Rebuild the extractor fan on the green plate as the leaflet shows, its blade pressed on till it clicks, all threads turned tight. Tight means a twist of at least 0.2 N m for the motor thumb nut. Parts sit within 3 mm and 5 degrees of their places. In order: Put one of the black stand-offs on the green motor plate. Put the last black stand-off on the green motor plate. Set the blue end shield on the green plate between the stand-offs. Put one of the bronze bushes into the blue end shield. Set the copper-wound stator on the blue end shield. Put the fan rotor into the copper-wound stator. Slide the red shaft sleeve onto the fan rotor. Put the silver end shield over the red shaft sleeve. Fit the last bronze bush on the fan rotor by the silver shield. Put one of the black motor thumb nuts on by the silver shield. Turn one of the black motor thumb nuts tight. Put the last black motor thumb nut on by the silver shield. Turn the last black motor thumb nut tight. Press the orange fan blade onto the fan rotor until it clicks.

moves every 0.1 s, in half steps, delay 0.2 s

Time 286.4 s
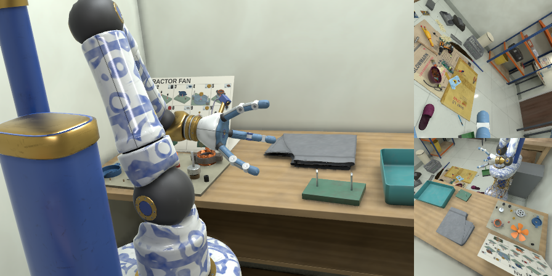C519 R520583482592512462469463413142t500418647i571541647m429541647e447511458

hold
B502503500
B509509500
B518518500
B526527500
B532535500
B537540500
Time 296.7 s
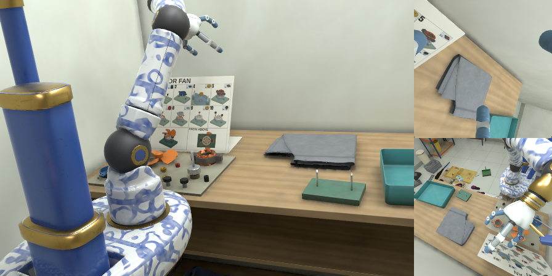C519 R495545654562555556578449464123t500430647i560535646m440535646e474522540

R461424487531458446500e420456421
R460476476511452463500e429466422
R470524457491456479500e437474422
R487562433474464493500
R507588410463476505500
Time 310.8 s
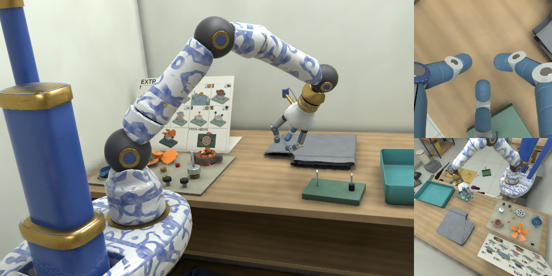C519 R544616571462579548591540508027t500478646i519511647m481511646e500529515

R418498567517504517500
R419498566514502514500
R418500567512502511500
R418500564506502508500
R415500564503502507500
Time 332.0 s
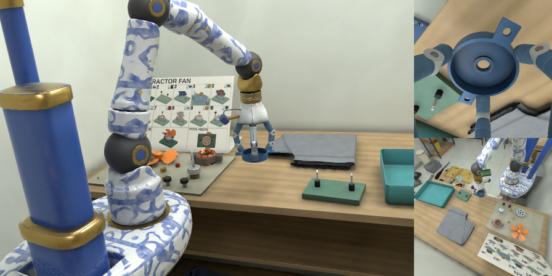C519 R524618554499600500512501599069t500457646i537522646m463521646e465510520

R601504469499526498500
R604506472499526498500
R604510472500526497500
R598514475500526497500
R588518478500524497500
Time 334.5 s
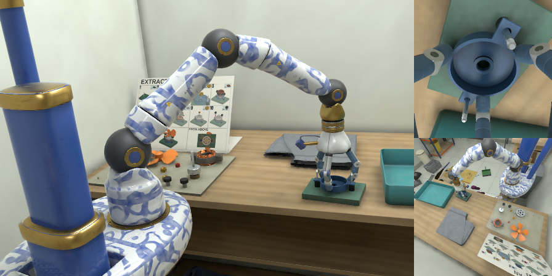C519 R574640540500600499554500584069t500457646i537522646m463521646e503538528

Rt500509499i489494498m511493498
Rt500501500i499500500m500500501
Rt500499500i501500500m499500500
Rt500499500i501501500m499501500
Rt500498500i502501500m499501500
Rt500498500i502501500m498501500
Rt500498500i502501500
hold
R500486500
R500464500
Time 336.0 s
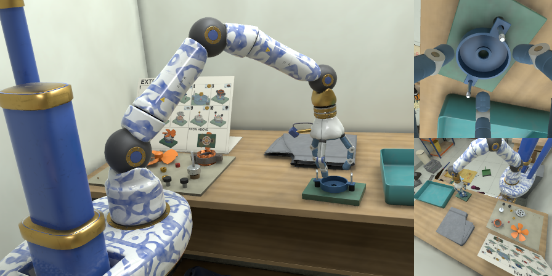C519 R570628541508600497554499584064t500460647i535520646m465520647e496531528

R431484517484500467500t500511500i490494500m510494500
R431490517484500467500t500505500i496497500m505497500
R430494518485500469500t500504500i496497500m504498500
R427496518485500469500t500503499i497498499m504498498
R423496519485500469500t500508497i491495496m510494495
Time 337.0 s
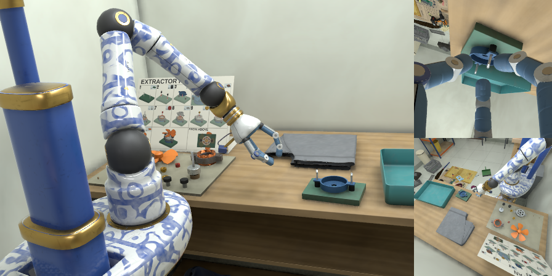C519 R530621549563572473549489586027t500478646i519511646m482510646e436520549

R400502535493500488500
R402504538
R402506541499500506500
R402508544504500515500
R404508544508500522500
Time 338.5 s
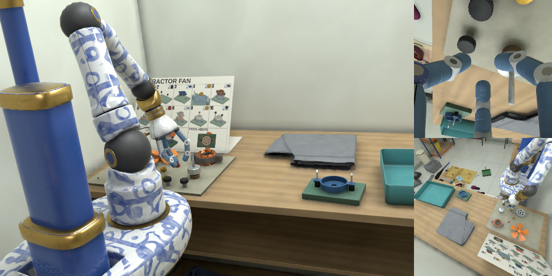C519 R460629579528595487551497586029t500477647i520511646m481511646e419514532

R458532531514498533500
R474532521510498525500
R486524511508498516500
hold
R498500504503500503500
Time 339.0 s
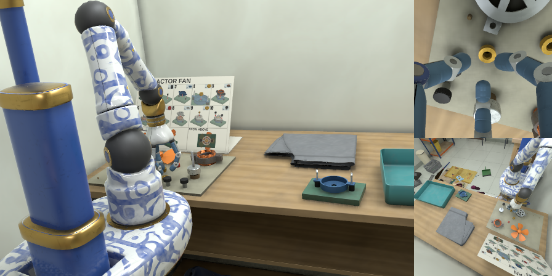C519 R449637586503600498551501586029t500477647i520511646m481511646e427514536

hold
hold
R500500500
R500502500
R500512500
R500524500t500503500i498499500m502499500
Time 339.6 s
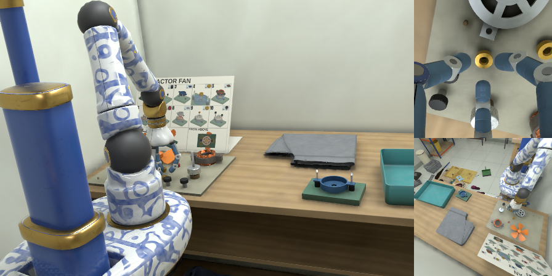C519 R448638587500600499551500586029t500477647i520511646m481511646e428514537

R500526503t500505500i496498500m503498500
R501522502t500505500m503498500
R500512500t500505500i496498500m504498500
Rt500504500i496498500m504498500
Rm504498500
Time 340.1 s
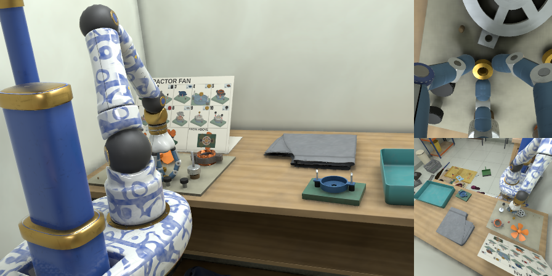C519 R448644587500600499551500586022t500482647i516510646m483510646e428516542

Rt500503498i497498498m503498498
Rt500506496i492495495m508495495
Rt500510494i487492492m512493492
R502498499m512493493
R503480497t500510496
R509462495t500509496
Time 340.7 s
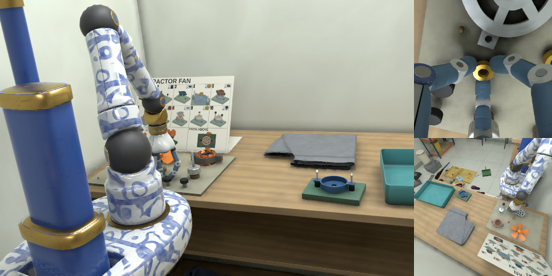C519 R448644587500600499551500586016t500484646i514508646m486508645e428517542

R529448484
R550442472
R565446460
R577452453498498501500
R585460452
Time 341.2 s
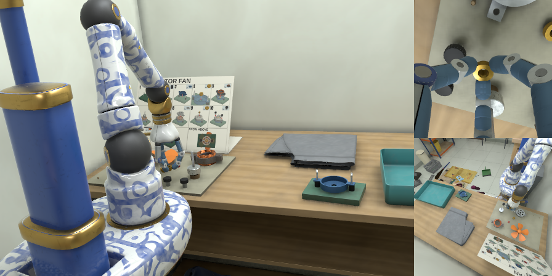C519 R455633584500600500551500586016t500484646i514508646m486508645e433511532

R588466449499498498500
R589472451
R592476451e517498486
R593480453
R594482454
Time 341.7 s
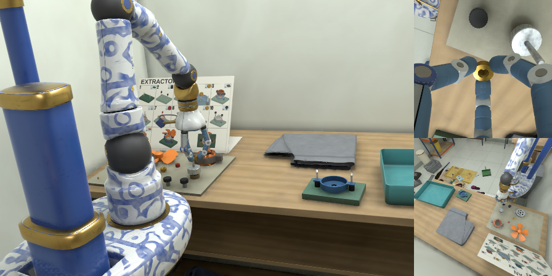C519 R478622571499600500549500587016t500484646i514508646m486508645e443507519

R597484455
R597486457499498498500
R597488460
R599490461
R599494463
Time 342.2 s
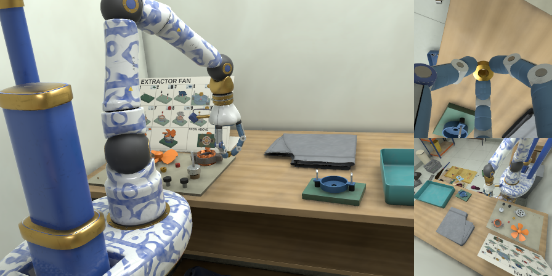C519 R504617559499600500549500587016t500484646i514508646m486508645e448508522

R600496465499500498500
R601496469499498498500
R601498469e567538541
R601502472
R604506475
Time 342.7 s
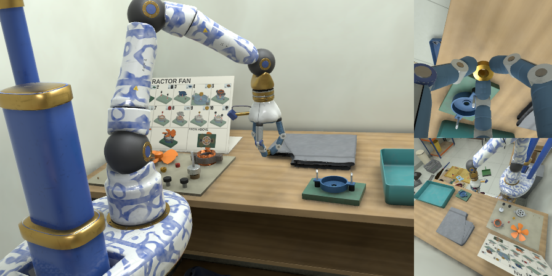C519 R532616549499600500547501588016t500484646i514508646m486508645e462515535

R602510476
R600514481
R593522484499498498500
R582530487
R558532492
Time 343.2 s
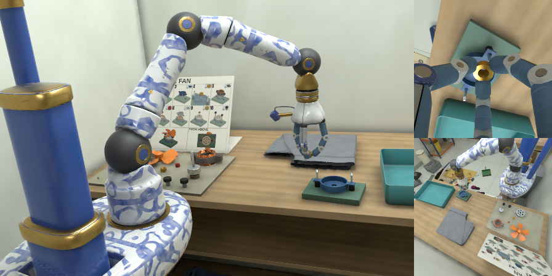C519 R561618542499600499547501588016t500484646i514508646m486508645e484528540

R532530498
R511518501
R503506500
Rm510493495
R498498501502500499500
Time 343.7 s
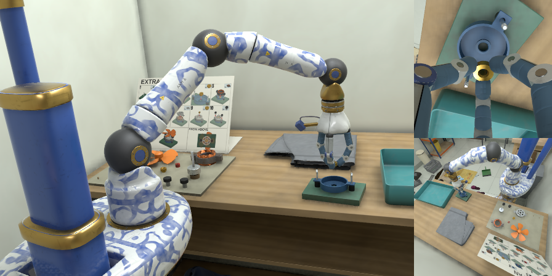C519 R574626540499600499546501589016t500484646i514508646m486508645e497539540

hold
hold
R502518499
R500540497e509518511
R500548497
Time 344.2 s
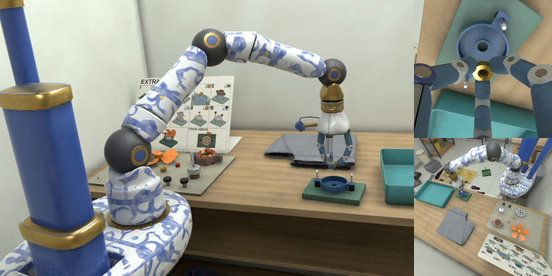C519 R574626540500600500546500589016t500484646i514508645m485508646e497538540

R500548500
R500538500
R500526500m512494494
R500514500
R500508500
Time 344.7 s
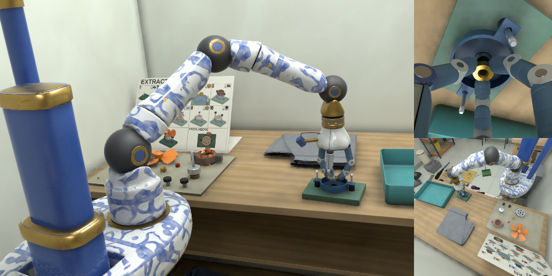C519 R574638540500600500546500589016t500484646i514508645m485508646e499543542

hold
hold
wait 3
R497502500
hold
hold
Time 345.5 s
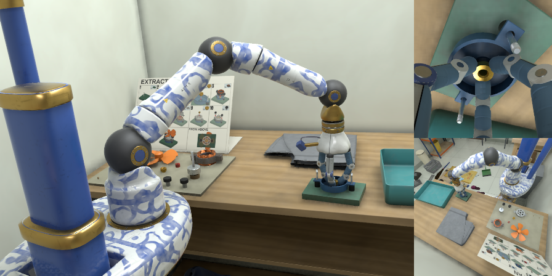C519 R574640540500600500546500589016t500484646i514508645m485508646e500544542

hold
Rt500505498i494496497m506496497
Rt500499500i499500500m501500500
Ri501500500m499500500
Rt500498500i501501500m499501500
hold
Ri501500500
R500496500
R500486500
R500480500
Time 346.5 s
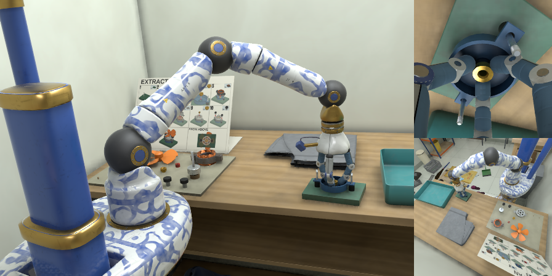C519 R574640540500600500546500589020t500482646i515509645m483509646e500544542

R500480500
R500486500t500499500i501501500
Rt500498500m499500500
Ri502501501
Rt500502501i499500501m501499501
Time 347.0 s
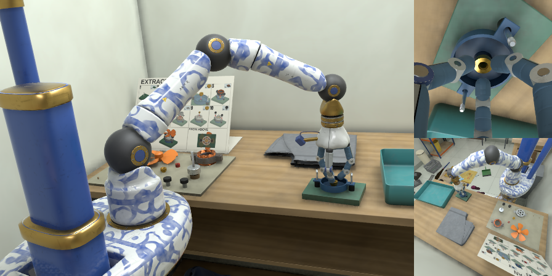C519 R574636540500600500546500589021t500481646i516509646m483509646e499542541

Rt500503501i497498501m503499501
Rt500504500m504498500
Rt500505500i496497500m505498500
Rt500505500i495497500m505497500
Rt500505500i495497500
Rt500505500i495497500m505497500
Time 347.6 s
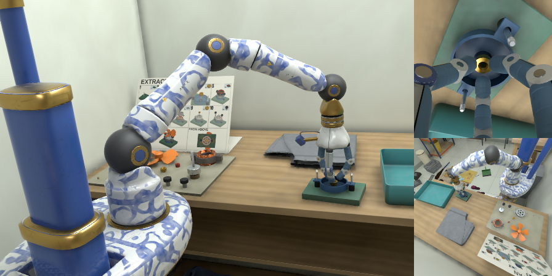C519 R574636540500600500546500589015t500484647i514508647m486508647e499542541

Rt500505500i495497500m505497500
Rt500505500i495497500m505497500
Rt500505500i495497500m505497500
Rt500504498i494497497m505497497
R500506500t500505497i493496496m507496496
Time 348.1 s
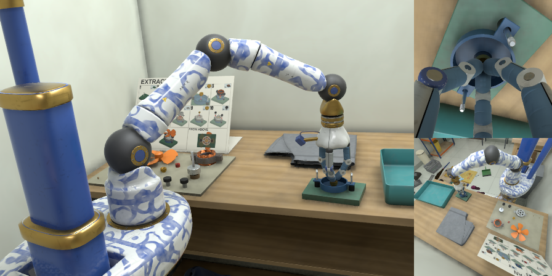C519 R574636540500600500546500589001t500492647i507504648m492504647e499542541

R500514500t500506497i493496496m507496496
R500518500
R502524499
R502530499t500509496i488494494m511494494
R502536499t500513493i484491490m516491490
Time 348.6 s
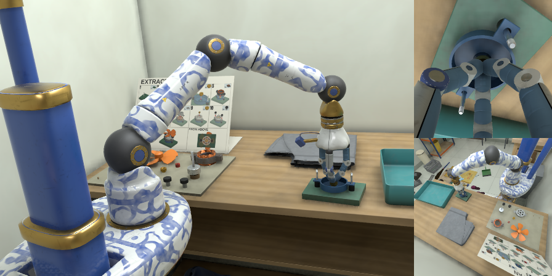C519 R574637540500600500546500589000t500493647i506503647m494503647e499543542

R500532500t500513493i484491490
hold
hold
R500520500
R500510500
R499500498t500507496i490495494m510495494
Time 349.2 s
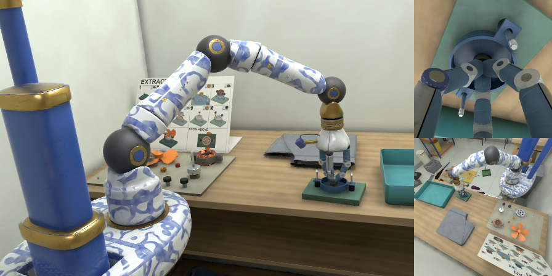C519 R574638540501600500546500589000t500494647i505503647m494503647e500543541

R499490498t500497499i501501498m499501498
R500470500t500490500i509505500m491505500
R497452503501500502500t500498500i502501500m498501500
R483452514512498506500t500495501i505503501m495503501e487474487
R467462526526498510500t500492500i507504500m493504500e488470479
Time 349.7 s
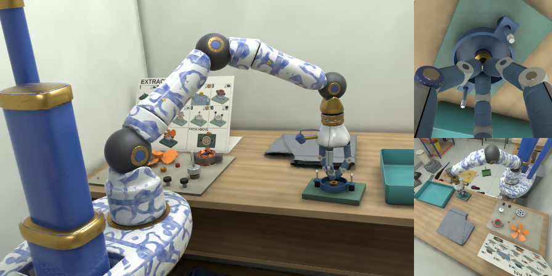C519 R574633540500600500546500589007t500488646i509505646m490506646e499541541

R461474532533498512500t500486500i512507500m488507500
R460482533534498513500t500483500i516509500m485509500
R460488533534498513500t500483500i517510500m484510500
R460492533534498513500t500482500i517510500m483510500
R458492534534496513500t500482500i517510500m483510500
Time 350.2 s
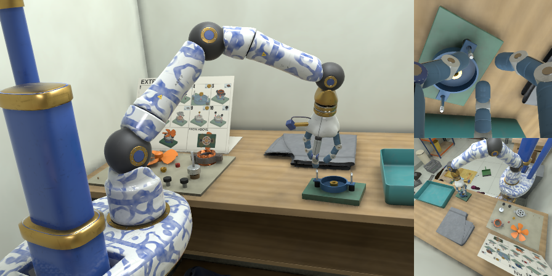C519 R565625548490596525545482587038t500472647i523513647m477513647e495534535

R458494534536496512500t500486500i513508500m487507500
R455496537536498512500i508505500
R452496539534498513500m496502500
R447496543534498513500
R441498548536498512500
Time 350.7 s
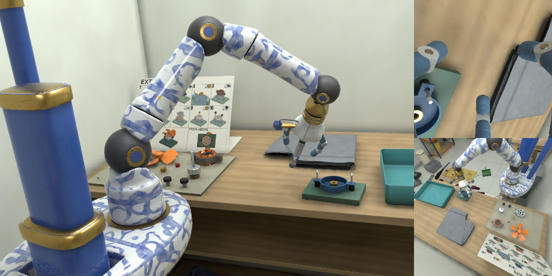C519 R552622559479582554547460579082t500451647i542525647m458524647e495530527

R433500554534496511500e496496498
R427500562530496509500
R423500567519498505500
R422500569510498502500
R420500570499496496500
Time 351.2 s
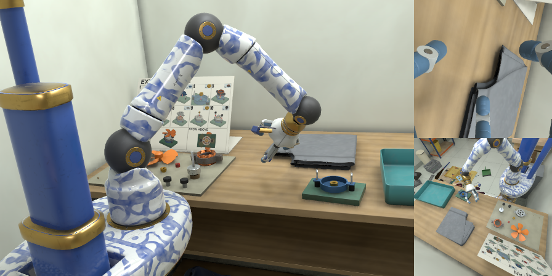C519 R534621575470560575550443565083t500450647i543525647m457525647e494528525

R421502567488496492500
R422502566477496488500
R430504562470498486500
R437504556469498484500
R447504548467498485500
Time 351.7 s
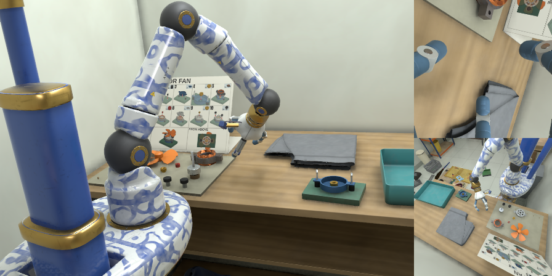C519 R512622593473569567544447572083t500450647i543525647m457525647e480520529

R453504546467498485500
R456504544466498484500
R456506541467498485500
R459508541467498485500e448510547
R460510540467498485500
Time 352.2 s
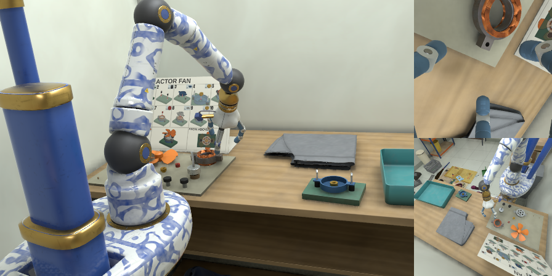C519 R497624606483589542536466587083t500450647i543525647m457525647e463515535

R459514538467500485500
R461518537467500485500
R462522536467498485500
R471526528473498489500
R481526518481500492500
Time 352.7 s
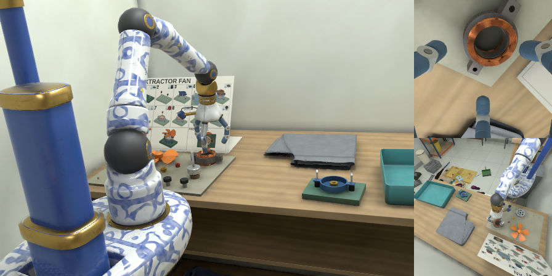C519 R486629615495599512531490595083t500450647i543525647m457525647e450521550

R491516508
hold
R502500499500500500500
hold
R500504500
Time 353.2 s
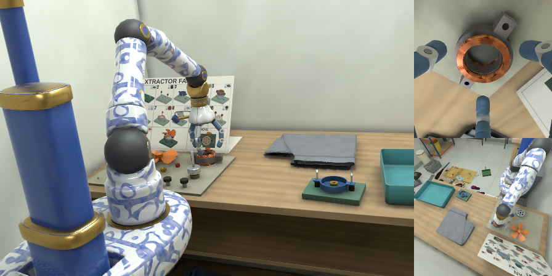C519 R482633618500600500530500595083t500450647i543525647m457525647e445528559

R500518500
R501532502t500503500i498498500m502499500
R501536502t500508500i493496500m507496500
R500532500t500503500i497498500m503498500
R500518500t500512498i485491497m515491497
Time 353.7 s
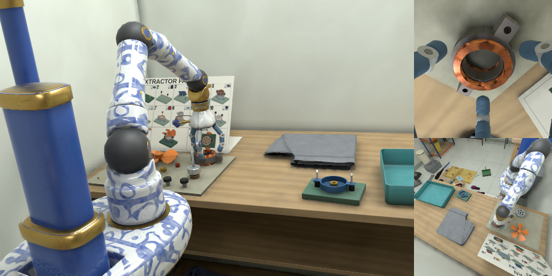C519 R482638619500600499530501595081t500452647i542524647m458524647e445530561

R500506500t500500499i497498500m501500500
Rt500502500i498499500m503499500
Rt500513497i485491496m516491496
Rt500525494i471484490m529483490
Rt500530491i465480485m535479485
hold
Rt500528491
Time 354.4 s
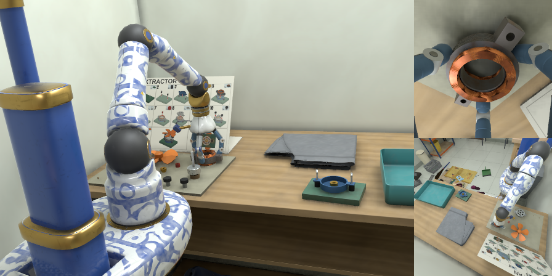C519 R482642619500600500530500595069t500457646i536521646m463522646e446532563

R502496499
R503480497500502500500
R509462492
R524450478
R541446462500502500500
R558448448500504500500
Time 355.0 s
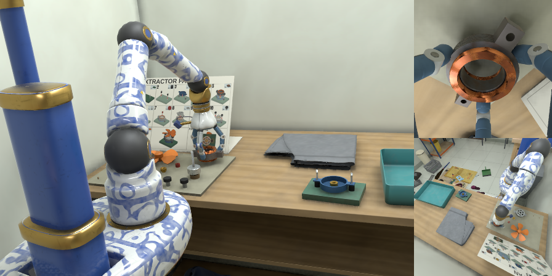C519 R484637617500600499531500595068t500458646i536521646m463522646e446530561

R567456440500504500500e522476470
R570466438498504501500
R574470435498504501500
R574474432500504500500
R574476432499504498500
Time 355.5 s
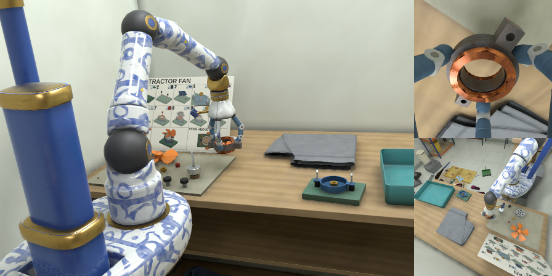C519 R501625602500600500534500594068t500458646i536521646m463522646e452523552

R575478434499504498500
R574482435500504500500
R575484434500504500500m534478485
R575484434499504498500
R575486434497504500500e535508495
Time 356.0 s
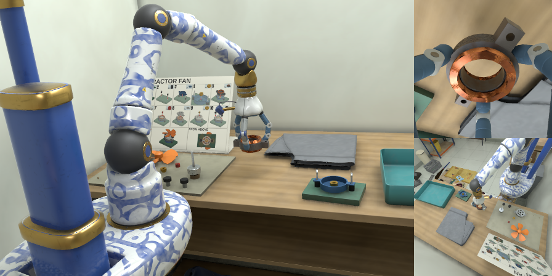C519 R523620584500600500537500593068t500458646i536521646m463522646e461520545

R575488434500504500500e537512495
R575490434500504500500
R575490431499504498500
R577492433499504498500
R575496434500504500500
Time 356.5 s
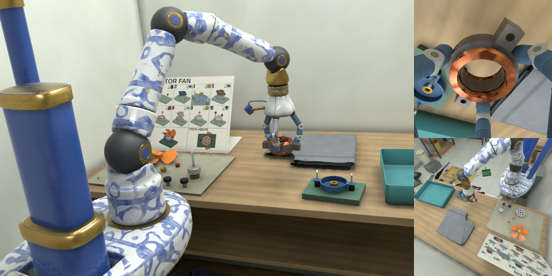C519 R544618566500600500541500591068t500458646i535521646m463522646e472522542

R575498434500504500500
R574500435499506498500
R569504439
R560510446500504497500
R544514462
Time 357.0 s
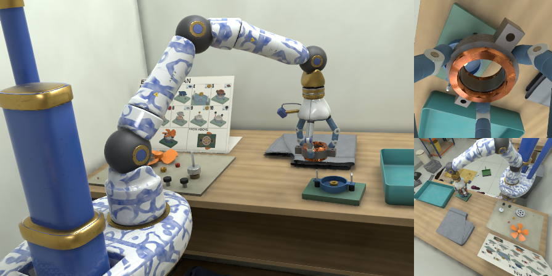C519 R566618548499600499544501590068t500458646i535521646m463522646e488529538

R527514476
R512508490
hold
hold
hold
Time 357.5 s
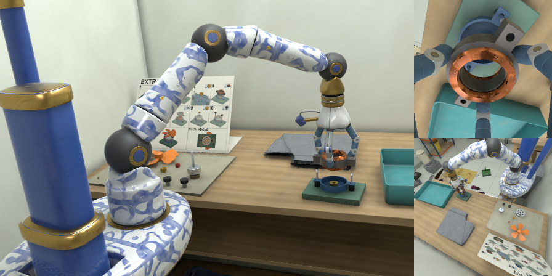C519 R575622540500600500546500589068t500458646i535521646m463522646e497535535

R497512500
R496526498
R496526498e502508509
R499516498502500499500
R498512501
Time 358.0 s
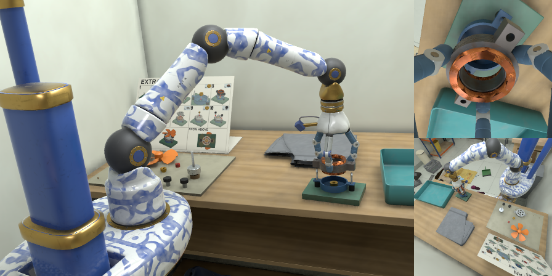C519 R574626540500600499546500589068t500458646i535521646m463522646e497536535

R500512500
R500520500
R500528500
R500526500
R497516500
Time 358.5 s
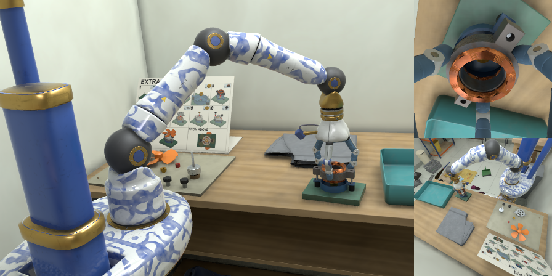C519 R574632540501600500546500589068t500458646i535521646m463522646e498537536

R497506500
hold
R500498500
hold
R500500500t500521495i474485491m526482491
Rt500507499i491495498m509494498
Rt500499500i501500500m499500500
Rt500499500i501501500m499501500
Rt500499500i501501500m499501500
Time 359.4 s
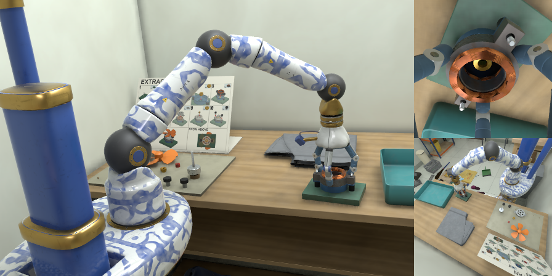C519 R574636540501600500546500589071t500456646i536521646m462522646e499539537

Rt500498500i501501500m499501500
Rt500497500i502501500m498501500
Ri502501500m498501500
R500496500t500503500i498498500m502498500
R500474500t500510500i492495500m508495500
R497450503503502503500t500512500i490494500m510494500
R486432509513504513500t500501500i499499500m501500500
R480424516524506520500t500507499i491495498m509495498
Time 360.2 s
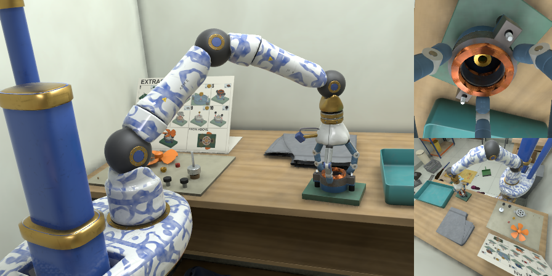C519 R574632540501600500546499589067t500458647i535521646m463521646e499538536

R473428527526506523500t500508498i490494497m510494497
R463434537526506525500t500505500i496498500m504498500
R458442544527508527500t500506501i496498502m504498502
R455448549530508527500t500509501i495497502m507496502
R449454554527506527500i497498501e497492493
